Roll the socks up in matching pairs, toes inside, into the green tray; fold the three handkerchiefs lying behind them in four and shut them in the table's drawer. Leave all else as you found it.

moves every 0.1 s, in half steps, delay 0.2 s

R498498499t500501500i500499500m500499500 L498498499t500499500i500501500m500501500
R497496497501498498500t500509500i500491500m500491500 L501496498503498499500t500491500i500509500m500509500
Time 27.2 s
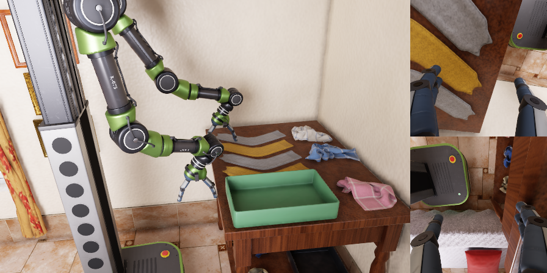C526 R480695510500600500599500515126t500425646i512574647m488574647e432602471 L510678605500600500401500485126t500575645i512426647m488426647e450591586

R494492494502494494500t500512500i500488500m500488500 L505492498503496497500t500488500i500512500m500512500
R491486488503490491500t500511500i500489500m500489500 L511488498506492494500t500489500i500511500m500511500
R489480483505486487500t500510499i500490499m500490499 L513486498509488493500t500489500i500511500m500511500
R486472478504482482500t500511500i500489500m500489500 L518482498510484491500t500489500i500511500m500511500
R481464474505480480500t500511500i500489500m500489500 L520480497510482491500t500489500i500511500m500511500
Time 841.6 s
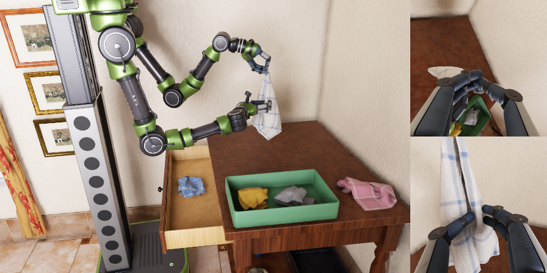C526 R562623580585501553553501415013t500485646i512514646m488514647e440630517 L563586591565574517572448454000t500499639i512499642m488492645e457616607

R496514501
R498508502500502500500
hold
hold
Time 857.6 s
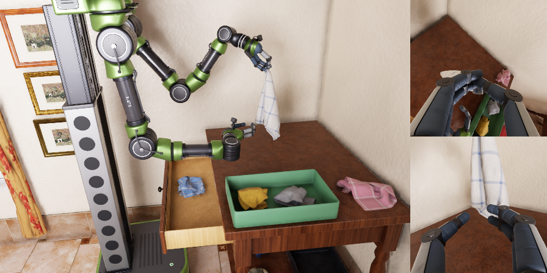C526 R540646573566499576576500434031t500475645i512523646m488523646e432632514 L566585595564577503549462422000t500499639i512499642m488492645e464613615

hold
hold
hold
hold
hold
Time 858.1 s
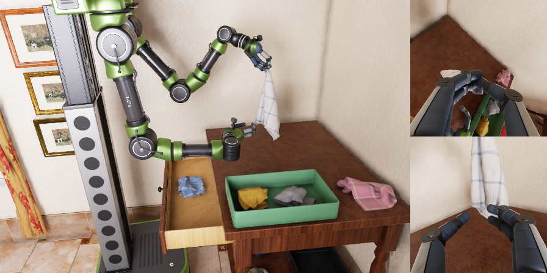C526 R540646573566499576576500434031t500475645i512523646m488523646e432632514 L566585595564577503549462422000t500499639i512499642m488492645e464613615

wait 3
R498498500498500498500t500499500i500502500m500502500
R500500502497500493500t500497500i500503500m500503500
R501500504494502489500
R503502505492502483500
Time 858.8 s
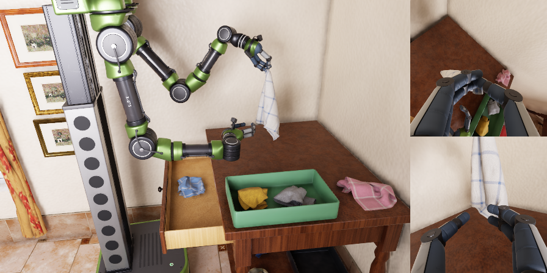C526 R540646573566499576576500434032t500475645i512524646m488524646e432632514 L566585595564577503549462422000t500499639i512499642m488492645e464613615

R503502507489504476500
R505504507487504468500
R507504509483506463500
R508504511482506459500
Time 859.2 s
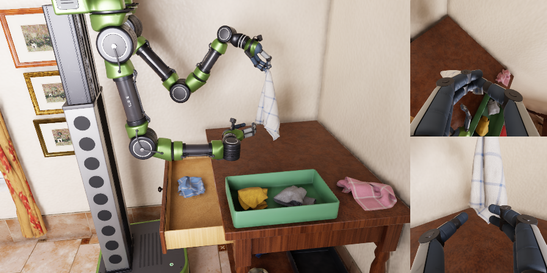C526 R541647574566496575574490434036t500473645i512526646m488526646e432632514 L566585595564577503549462422000t500499639i512499642m488492645e464613615

R508504511480506457500
R510504512480506457500
R511506510480506457500
R511506510480506457500
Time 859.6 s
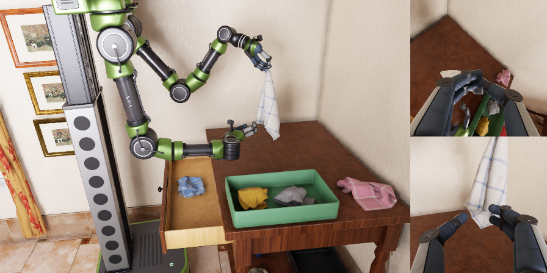C526 R542647575567489573567468434036t500472645i512526646m488526646e432632514 L566585595564577503549462422000t500499639i512499642m488492645e464613615

R509506509480506455500
R508506511480506455500
R508506511480506455500
R510506512480508457500
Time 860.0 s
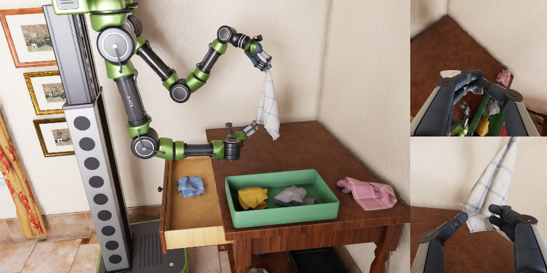C526 R544648577566480573555447436036t500472645i512526646m488526646e433631514 L566585595564577503549462422000t500499639i512499642m488492645e464613615

R511504510480508457500
R511504510480508457500
R511504510480506457500
R511504510480506455500
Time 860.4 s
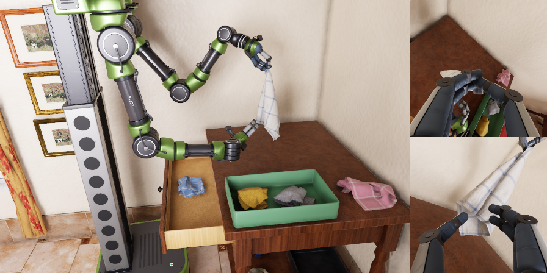C526 R546649578563473573538429441036t500472645i512526646m488526646e434631515 L566585595564577503549462422000t500499639i512499642m488492645e464613615

R511506510480506455500
R511506510480508457500
R511506510480508457500
R511504510480508457500
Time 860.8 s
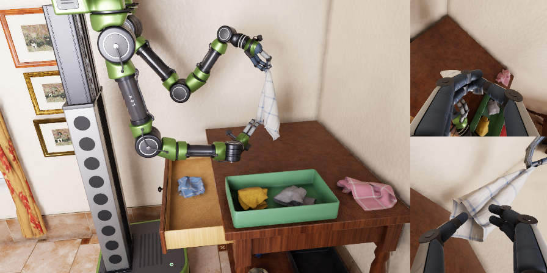C526 R548650580558466574517416448036t500472645i512526646m488526646e436631515 L566585595564577503549462422000t500499639i512499642m488492645e464613615

R511504510480506457500
R511504510482506461500
R509504509485506465500
R507502507488504472500
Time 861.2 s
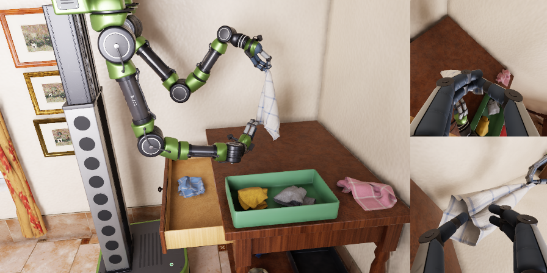C526 R550651581552460576495410457036t500472645i512526646m488526646e438631516 L566585595564577503549462422000t500499639i512499642m488492645e464613615

R505500505491504478500
R502500502494502487500
R500500502
hold
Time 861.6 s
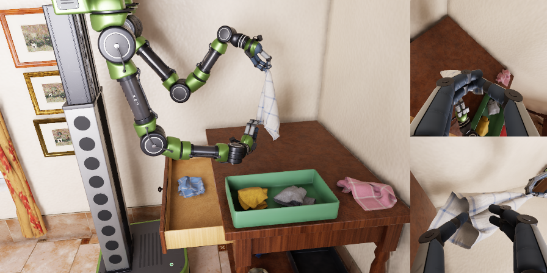C526 R551651582547458577480409463036t500472645i512526646m488526646e441630517 L566585595564577503549462422000t500499639i512499642m488492645e464613615

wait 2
R499498504500500498500
R503498509500498498500
R506498515503496496500
R509498520505496497500
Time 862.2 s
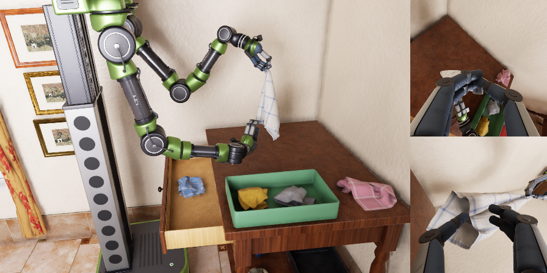C526 R551651583547458578478409464036t500472645i512526646m488526646e441630517 L566585595564577503549462422000t500499639i512499642m488492645e464613615

R511496522507494497500
R511496522507494497500
R509494520507494497500
R510494518507494495500
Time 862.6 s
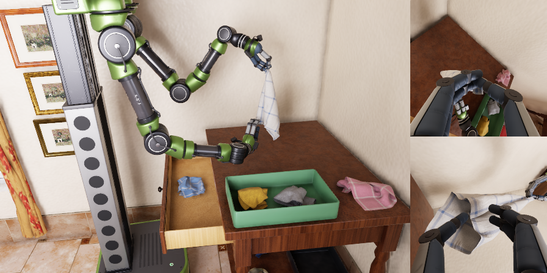C526 R553651585545455578477410462036t500472645i512526646m488526646e445629518 L566585595564577503549462422000t500499639i512499642m488492645e464613615

R508492515507494495500
R508490513509494495500
R506486511509494495500
R505482509509494495500
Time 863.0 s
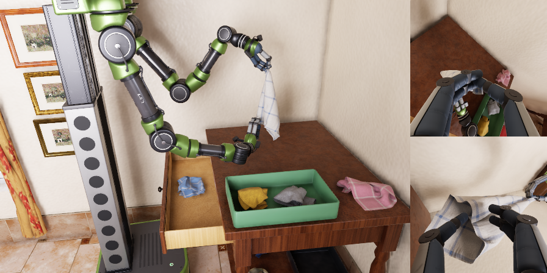C526 R554651588541452577477412457036t500472645i512526646m488526646e450628519 L566585595564577503549462422000t500499639i512499642m488492645e464613615

R503478507507496495500t500504499i500497499m500497499
R501478504t500501500i500499500m500499500
R500476502t500505499i500496499m500496499
R500476502502498498500t500499501i500501501m500501501
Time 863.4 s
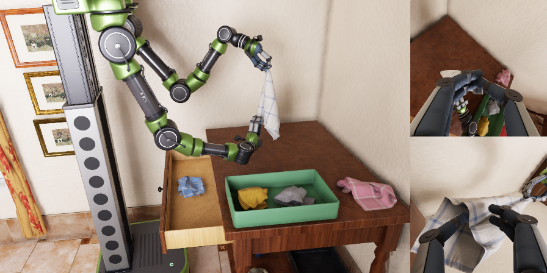C526 R556648589538447576476415453035t500473645i512526646m488526646e454627520 L566585595564577503549462422000t500499639i512499642m488492645e464613615

R498478500i500501501m500501501
R498482500t500498501
R498488500500500500500
hold
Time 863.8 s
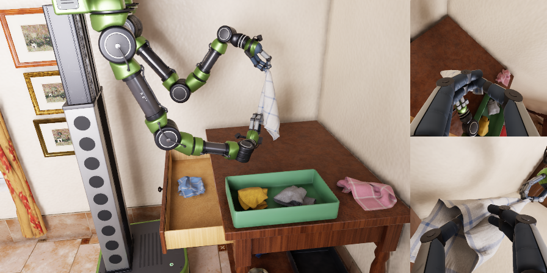C526 R556645590536446576476416451033t500475645i512525646m488525646e454627520 L566585595564576503549462422000t500499639i512499642m488492645e464613615

hold
hold
hold
hold
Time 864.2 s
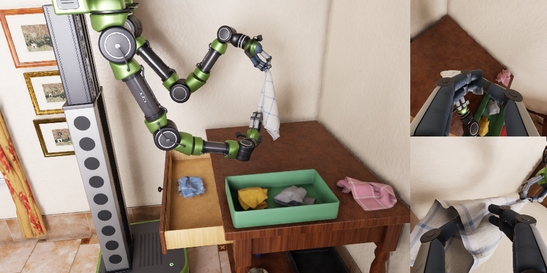C526 R556644590536446576476416451034t500474646i512525647m488525647e453627520 L566585595564577503549462422000t500499639i512499642m488492645e464613615

hold
hold
hold
R498500500t500503500i500497500m500497500
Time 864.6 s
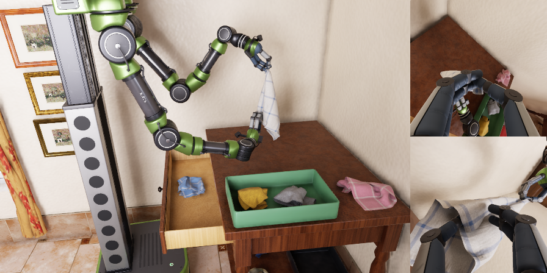C526 R556644590536446576476416451034t500474646i512525647m488525647e453627520 L566585595564577503549462422000t500499639i512499642m488492645e464613615

R500502502t500505499i500496499m500496499
R500504502t500515495i500489497m500488497
R500504502t500505500i500495500m500495500
R500506502t500502501i500497501m500497501
R500506502t500500502i500498501m500498501
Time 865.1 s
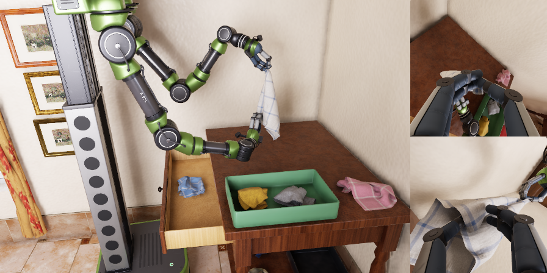C526 R556644590536446576476416451019t500483643i512519645m488518645e453627520 L566585595564577503549462422000t500499639i512499642m488492645e464613615

R500506502t500503501i500496500m500496500
R500506502t500503499i500497499m500497499
R500506502t500513495i500490497m500490497
R500506502t500504500i500496500m500496500
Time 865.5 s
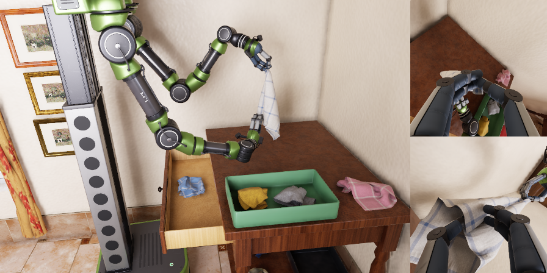C526 R556645590536446576476416451014t500484645i512516646m488515646e454626521 L566585595564577503549462422000t500499639i512499642m488492645e464613615

R498506502
R498504502t500499503i500499502m500499502
Rt500502501i500497501m500497501
Rt500504500i500496500m500496500
